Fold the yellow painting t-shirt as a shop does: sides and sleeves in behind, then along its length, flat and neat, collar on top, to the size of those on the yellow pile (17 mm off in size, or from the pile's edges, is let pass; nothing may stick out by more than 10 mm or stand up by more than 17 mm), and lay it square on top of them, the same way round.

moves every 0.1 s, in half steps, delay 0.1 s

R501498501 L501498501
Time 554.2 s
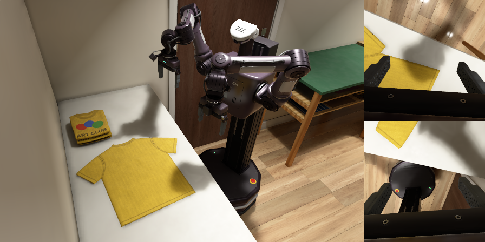C539 R489667533500600500432500574110e514606605 L537680465500600500568500427110e613611481

R501494501 L501494501
R501484501e499484496 L501482501e496484499
R503468503e496466499 L503468503e497466497
R503454503e499456496 L503454503e496458499
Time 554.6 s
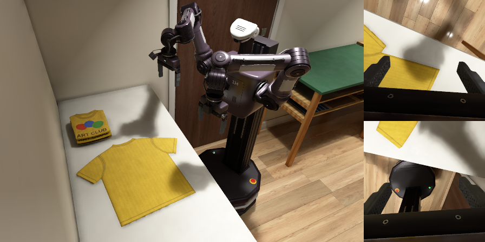C539 R489663533500600500432500574110e515602605 L537676465500600500568500427110e613607481

R503446503e507454490 L501446501e494456506
R501448501e507456490 L501448501e493456507
R500458500e499460493 L501458501e494460500
R501462501e496462496 L501462501e494462497
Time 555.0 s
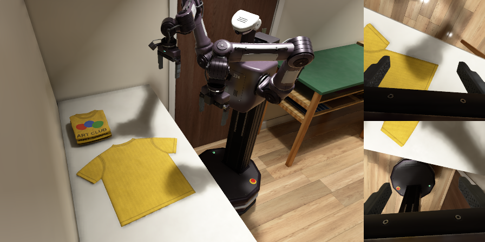C539 R489651533500600500432500574110e516593604 L537664465500600500568500427110e613598482

R501462501e497462497 L501462501e496462499
R501458501e499460496 L501458501e497460500
R503460503e496460496 L501460501e497460497
R503472503e487464501 L501472501e497464492
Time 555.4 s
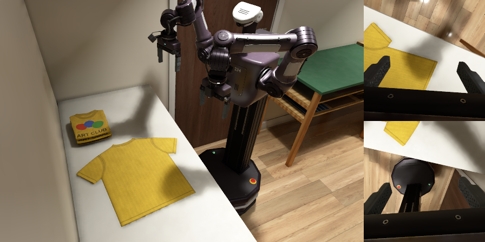C539 R489643533500600500432500574110e516584605 L537656465500600500568500427110e613589482

R501488501e489482500 L503488503e497482492
hold
hold
hold
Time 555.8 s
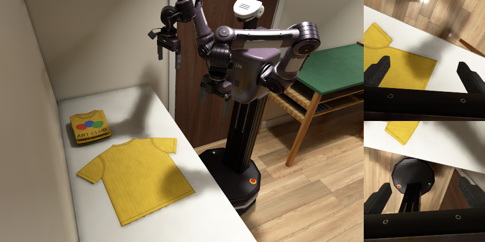C539 R489642533500600500432500574110e514581605 L537655465500600500568500427110e613586481

hold
hold
L501498501 B505499491
B514497475
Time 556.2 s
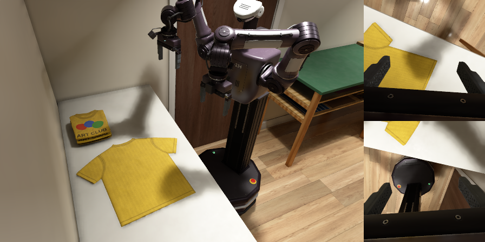C539 R489642534500600500433500574110e514581606 L536655466500600500567500426110e611586480

B523495458
B531493446
B535491439
B535491438
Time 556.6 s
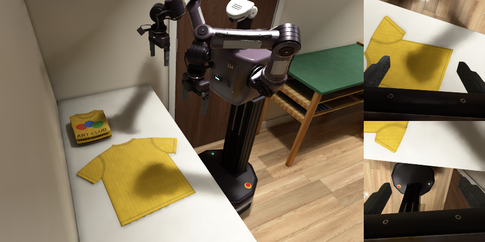C539 R472642544500600501445500584110e509581611 L508655469500600500555500417110e585586473

B531492444
B524494456
B515497472
hold
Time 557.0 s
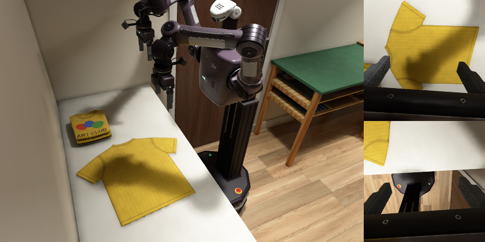C539 R459642557501600500457500590110e505581618 L484655478501600500543500410110e562586469

hold
hold
hold
hold
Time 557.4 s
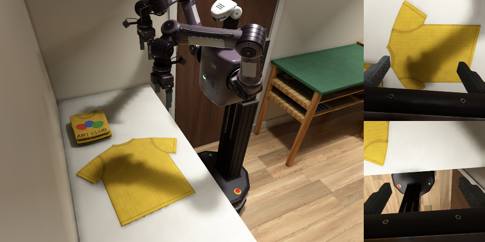C539 R461642556500600500457500590110e505581617 L486655477500600500543500410110e562586469

hold
hold
hold
hold
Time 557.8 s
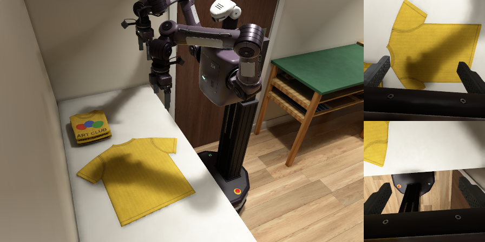C539 R460642556500600500457500590110e505581617 L485655477500600500543500410110e562586469

hold
B500501500
B500507500
B500518500
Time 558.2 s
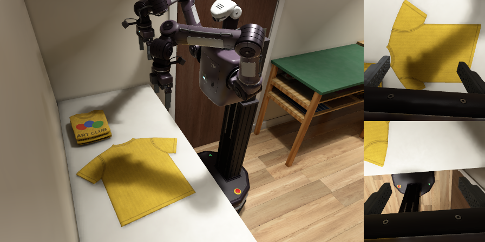C539 R460642556500600500457500590110e506581616 L485655477500600500543500410110e562586468

B500530499
B500541499
B501549500
B501555500
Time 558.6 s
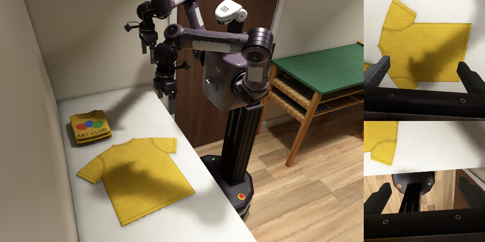C539 R467642540500600500457500590110e513581601 L493655461500600500543500410110e570586453

B500558499
B500558499
B501556499
B501551500
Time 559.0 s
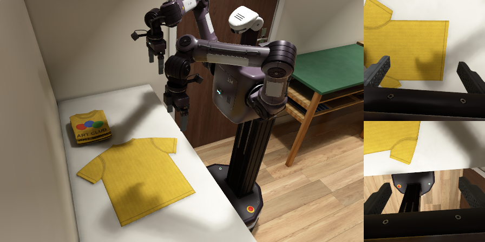C539 R478642517500600500458500591110e524581578 L503655438500600500543500410110e580586430

B500544500
B500536500
B500526499
B500514499
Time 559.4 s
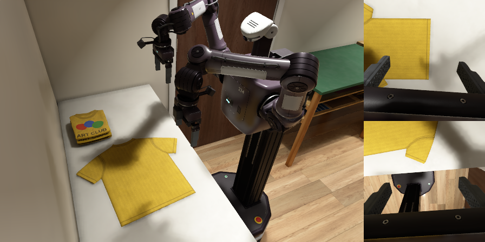C539 R486642501500600501458500591110e531581563 L510655422500600500543500410110e587586415

hold
hold
hold
hold
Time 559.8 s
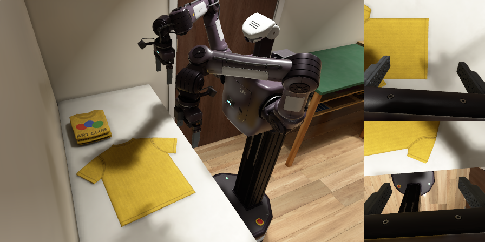C539 R485642502500600500458500591110e531581562 L510655423500600500542500409110e587586414

hold
hold
hold
hold
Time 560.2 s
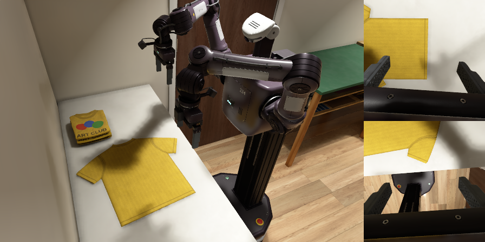C539 R486642501500600500458500591110e531581562 L510655422500600500543500410110e587586414

hold
R503510503500494500500 L503508503500506500500
R504522501500488500495 L504518501500510500495
R506528503500484500500 L504524501500512500500
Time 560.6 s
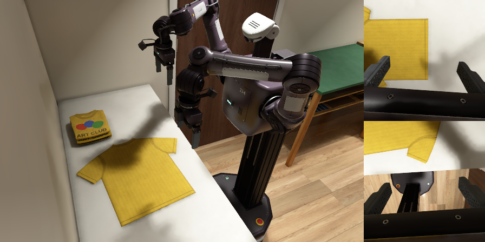C539 R486645501500600500452500588110e530582564 L511658422500600500538500407110e587587412

R506532503500482500491 L504528504500516500491
R504536504500480500500 L504532504500518500500
R507540504499478501495 L506534503500520500495
R507544504499476501500 L506538503500522500500
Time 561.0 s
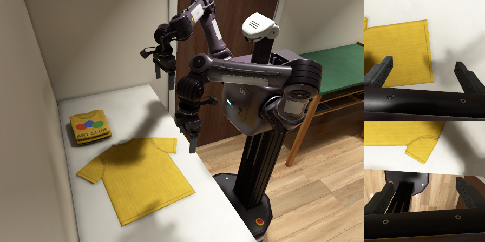C539 R487654502500600500439500579096e526585569 L511665423501600500524500403096e587589409

R507548504500474500495e480514514 L506542506501524501495
R507552504500472500500e476516513 L506544506500524503500
R507556504500470500495e462526516 L507546504499526501494e487522476
R509558506499470499500 L507550504500528500500e483526475
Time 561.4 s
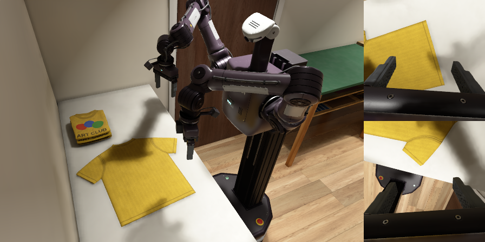C539 R488664502500600500425500566086e520590573 L512674424500600500507500400085e586593404

R507562507500468500494e463530512 L506552503500528500494e483528475
R509562506500466500500e460532509 L507552504500530500500
R509564506500466500494e458536509 L507554504500532500494e482524479
R509564506500466500500e463532506 L507556504500532500500
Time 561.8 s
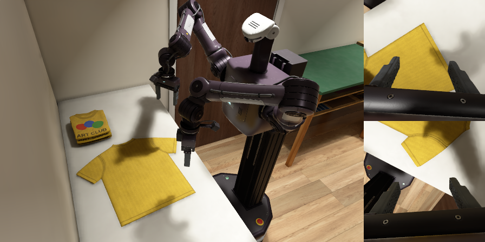C539 R489681504500600500409500542074e511597575 L513688424500600500481500402073e583598399

R509566506500466500494 L509556506500530500494e480528480
R509566506500464500500e466534500 L509556506500530500500e477534477
R509566506499464501494e463538500 L507556504500532500494e477540475
R509566506499464501500 L507556504501532501500
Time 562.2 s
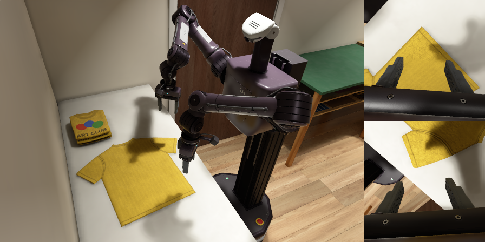C539 R490696505500600500401500515062e504604576 L514701425500600500457500409061e578606394

R509564506500466500495 L507554504501530501494e480530486
R509562506500468500500e469534492 L507554504499530501500e477530489
R509560506500468500494e463548497 L507552504499530501495e477534489
R506558506500468500500 L506550506500528500500e479538485
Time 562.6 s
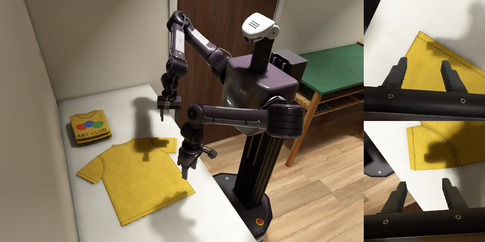C539 R492708506500600500400500492051e498611575 L515712426500600500440500420050e575612391

R507556504500470500496e475536492 L506548506500526500495e479538485
R507552504500472500500e473544496 L506544503500526500500e480532492
R507550504499472501496e476546499 L506542503500524500496
R507546504499474501500 L506538503500522500500e486526494
